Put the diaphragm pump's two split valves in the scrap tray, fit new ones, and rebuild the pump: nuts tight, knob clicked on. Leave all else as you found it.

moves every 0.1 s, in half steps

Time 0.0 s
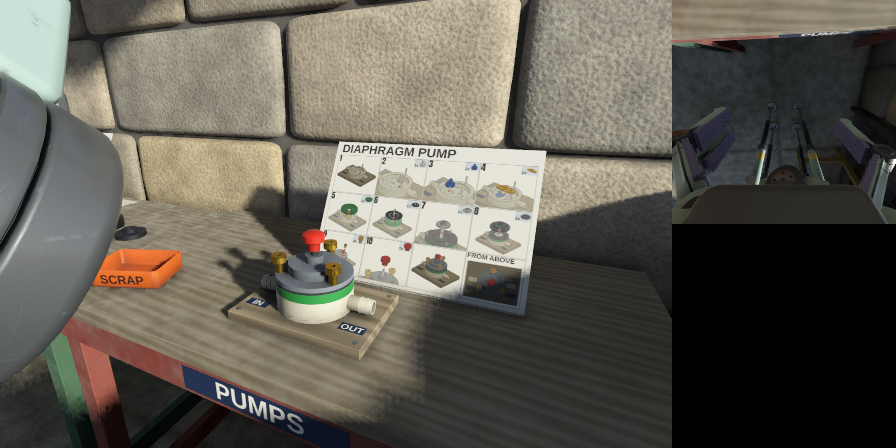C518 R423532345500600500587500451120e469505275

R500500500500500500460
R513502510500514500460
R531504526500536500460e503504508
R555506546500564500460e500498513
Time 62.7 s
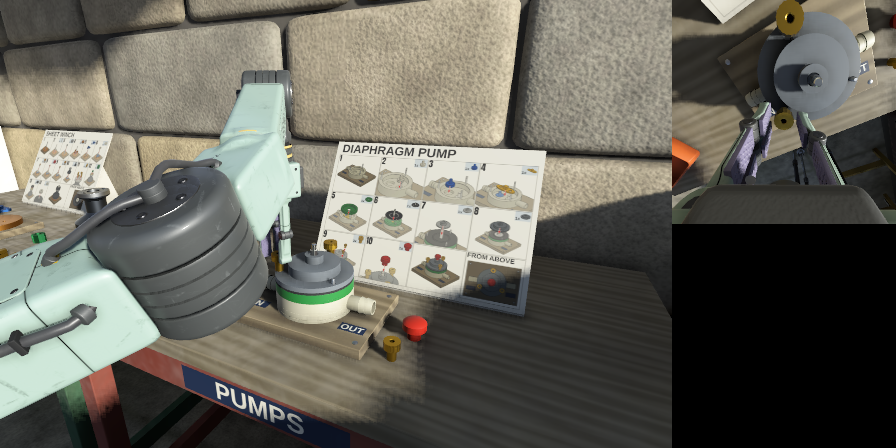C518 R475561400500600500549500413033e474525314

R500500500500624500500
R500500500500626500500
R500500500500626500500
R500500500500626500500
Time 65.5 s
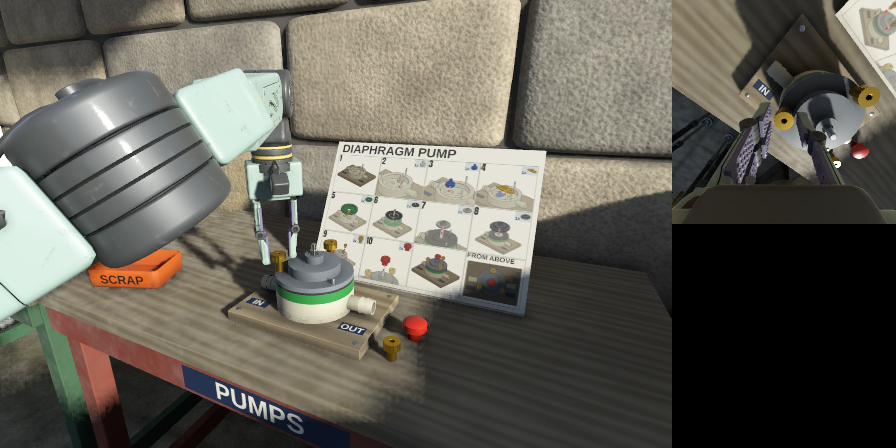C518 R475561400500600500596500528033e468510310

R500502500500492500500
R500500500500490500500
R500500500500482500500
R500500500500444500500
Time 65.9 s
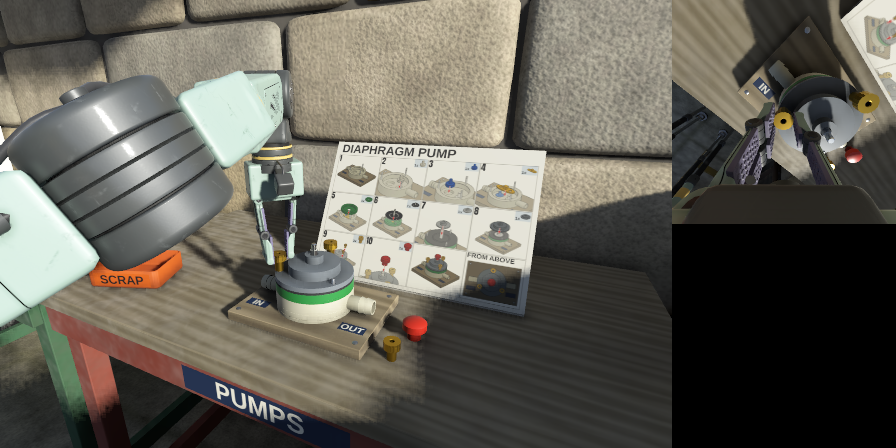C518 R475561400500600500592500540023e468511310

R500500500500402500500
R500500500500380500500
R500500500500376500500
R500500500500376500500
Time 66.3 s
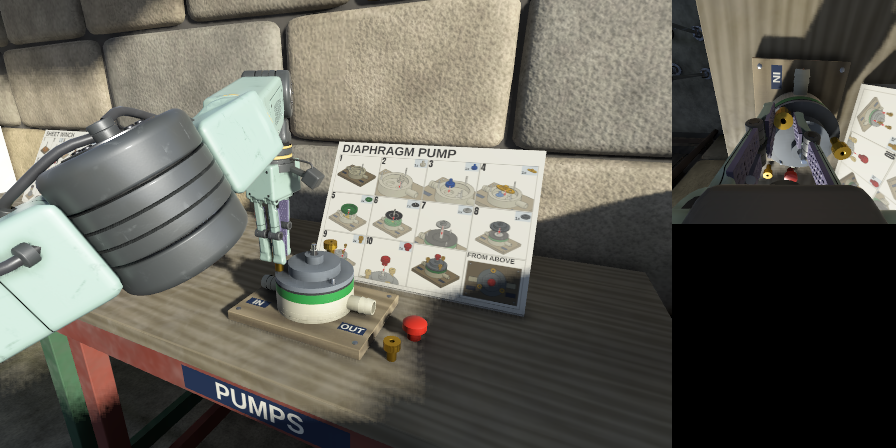C518 R475561400500600500532500595023e470515311

R500500500500378500500
R500500500500376500500
R500500500500374500500
R500498500500372500500
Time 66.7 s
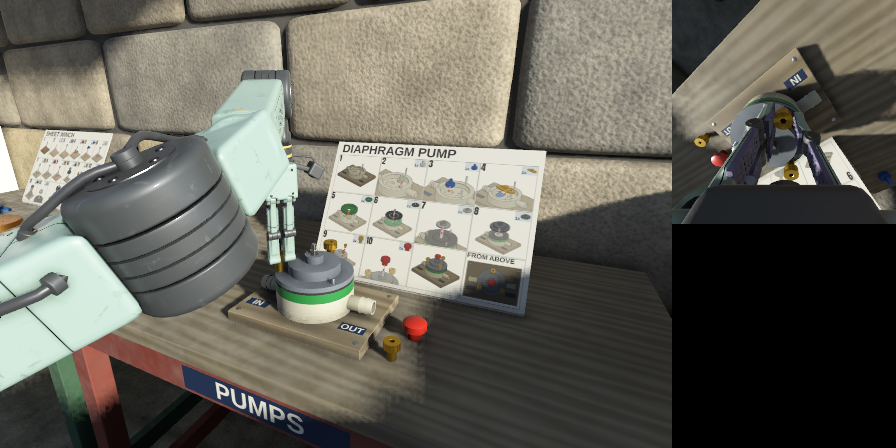C518 R475561400500600500447500585023e472520312

R502498499500374500500
R502498499500374500500
R502498499500376500500
R502498499500376500500
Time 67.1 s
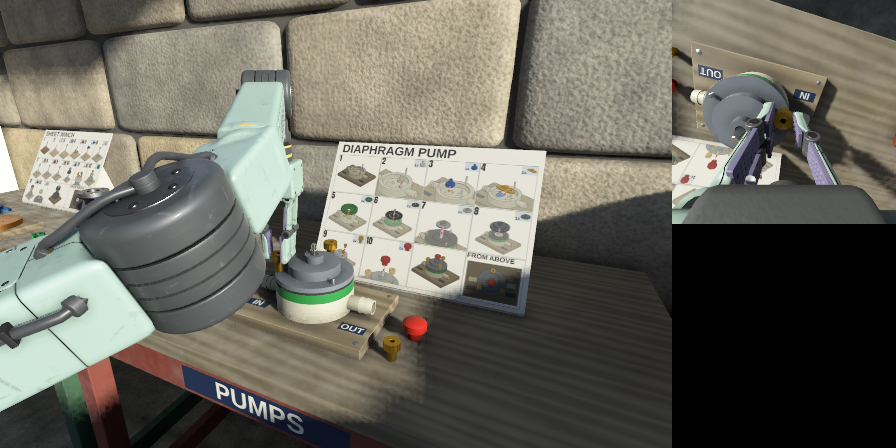C518 R475561400500600500401500511023e473524313

R503498500500374500500
R503498500500376500500e499498498
R503498500500376500500
R503498500500374500500
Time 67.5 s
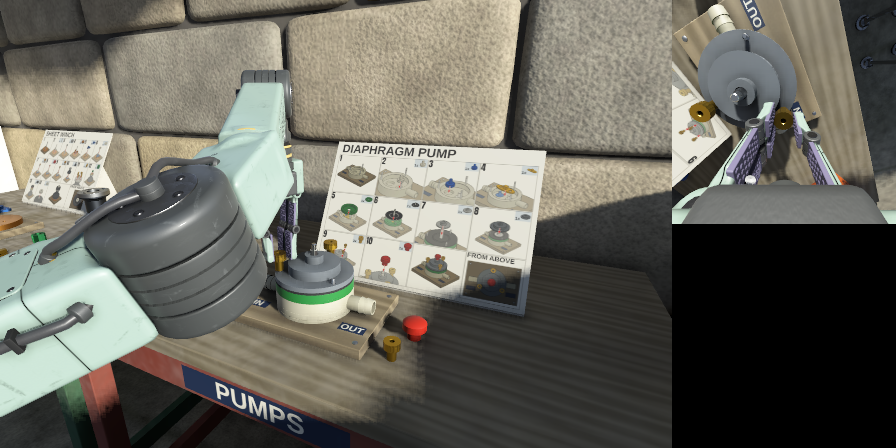C518 R475561400500600500429500430023e473525313

R501498502500374500500e499498498
R501498502500376500500e496486498
R501498502500374500500
R501498502500376500500
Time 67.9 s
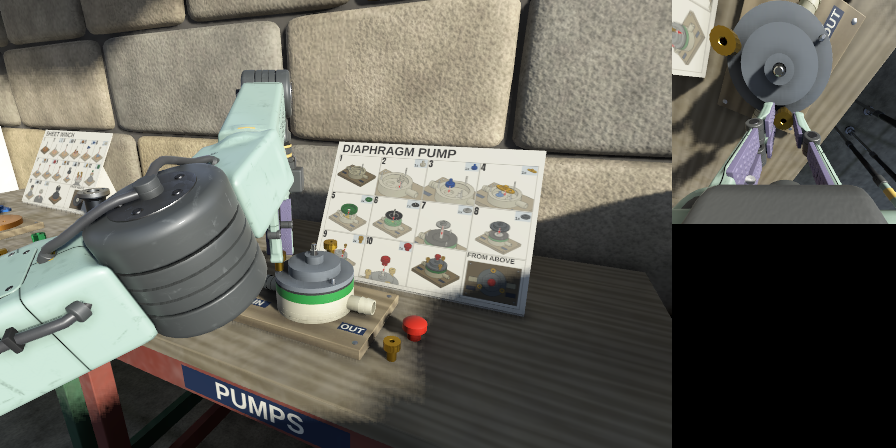C518 R475561400500600500510500401023e473525313

R501498502500374500500e500500500
R501498502500376500500e498490497
R501498502500374500500
R501498502500376500500
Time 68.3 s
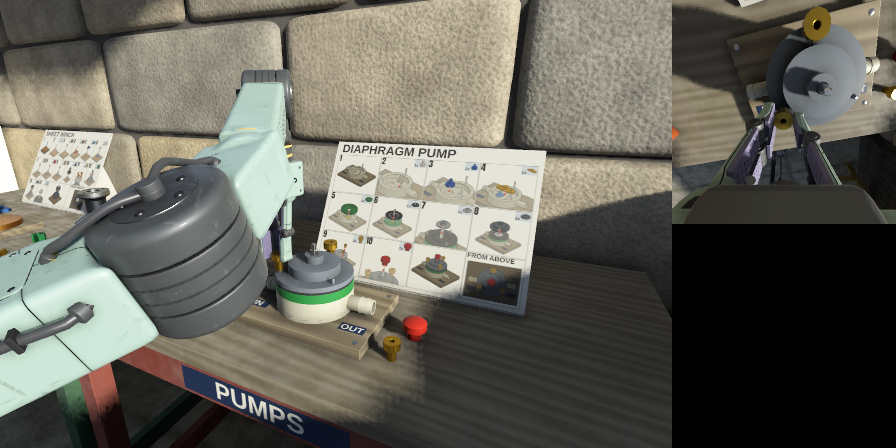C518 R475561400500600500584500445023e474525313

R498498501500384500500
R498498501500424500500
hold
hold
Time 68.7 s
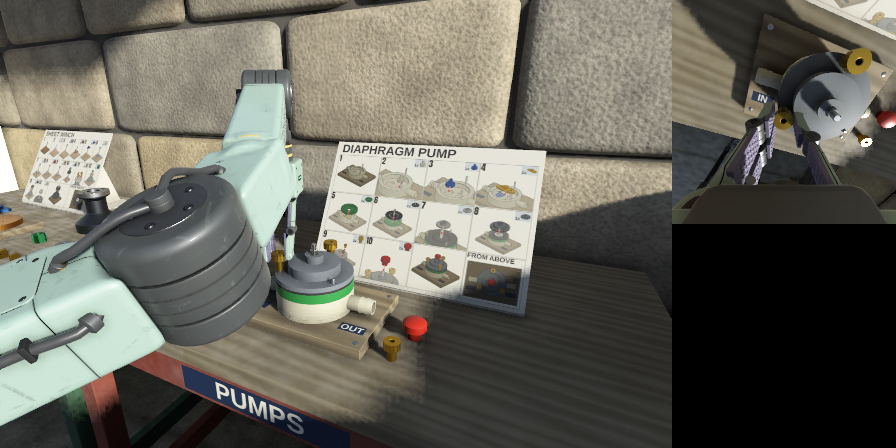C518 R475561400500600500599500486023e474527314

hold
R500498500500504500510
R500498500500514500500
R500500500500552500500
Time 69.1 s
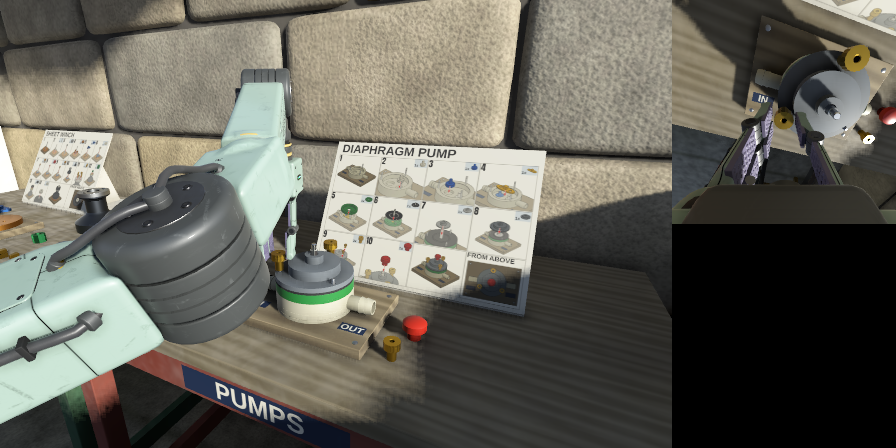C518 R475561400500600500598500479033e474527314

R500502500500592500500
R500500500500610500500
R500500500500614500500
R500500500500616500500
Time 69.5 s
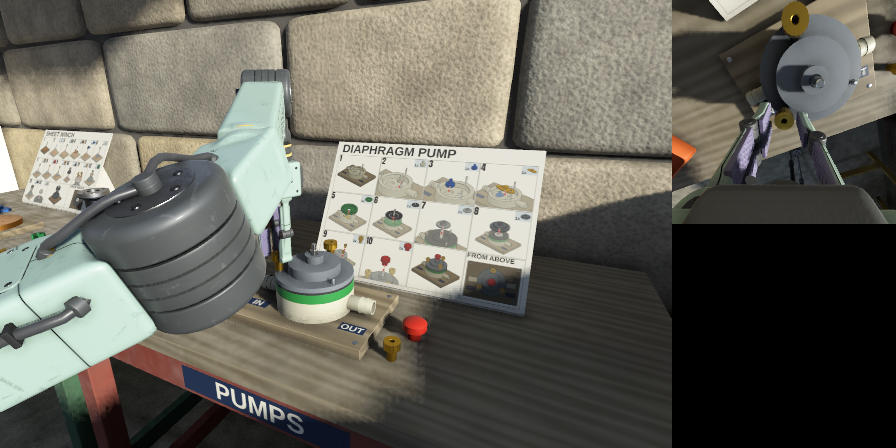C518 R475561400500600500554500416033e473524313

R500500500501616502500
R502500499500618500500
R500500500500616500500
R498498501500614500500
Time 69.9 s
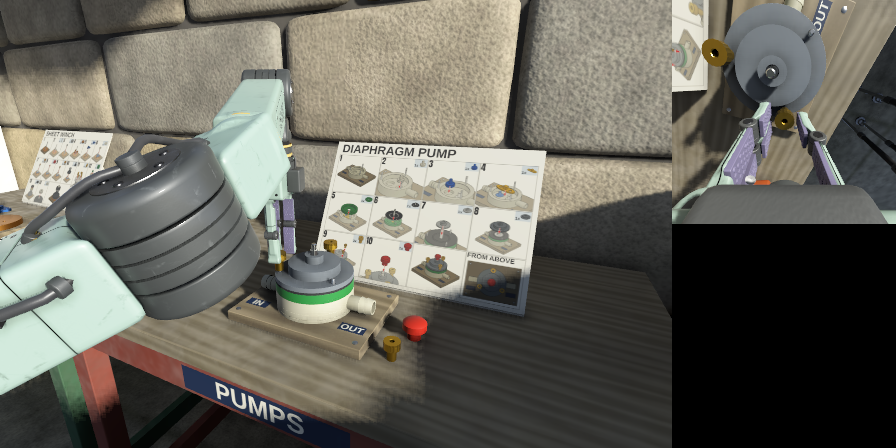C518 R475561400500600500473500404033e472521312

R500500500500614500500
R502500499500616500500
R500500500500618500500e489472493
R500500500500618500500
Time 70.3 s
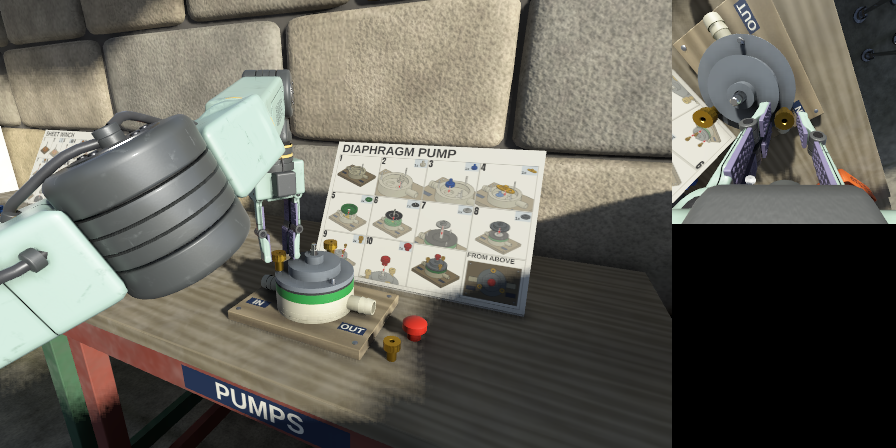C518 R475561400500600500411500454033e471516311

R500498500500618500500e496492495
R500500500500616500500
R500502500500608500500
R500498500500572500500
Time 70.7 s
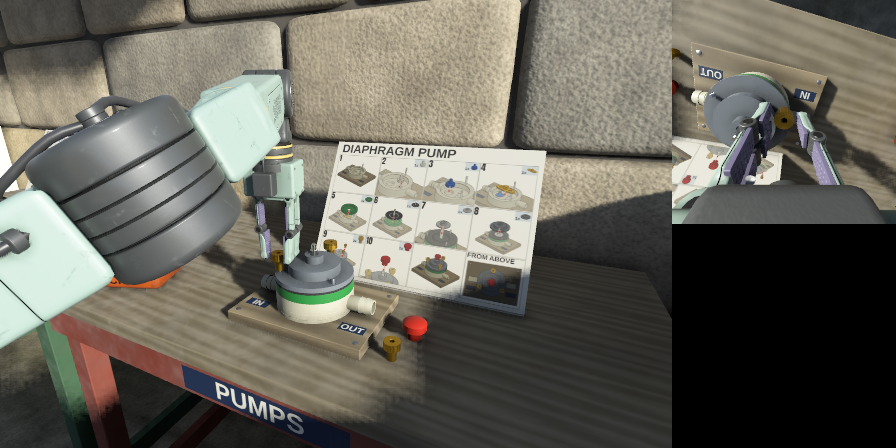C518 R475561400500600500405500531033e469513311

R500498500500528500500e502502499
R500500500
hold
R500500500500498500484
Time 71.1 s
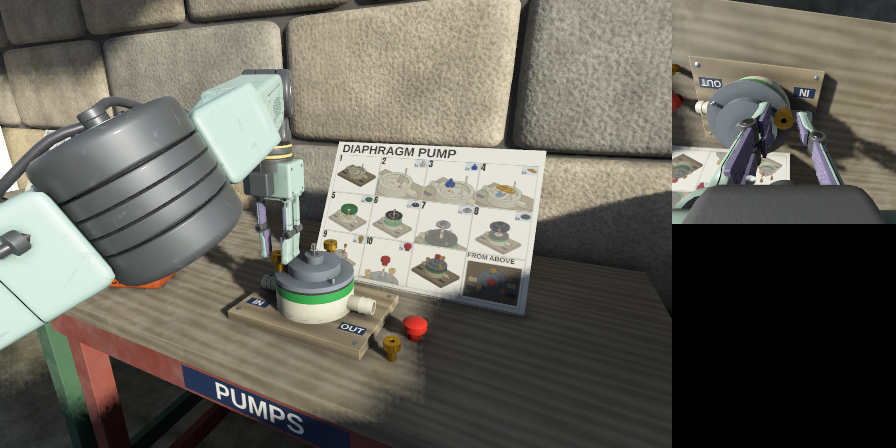C518 R475561400500600500407500536033e470514311

R500500500500496500500
R500500500500492500500
R500500500500490500500
R500500500500482500500
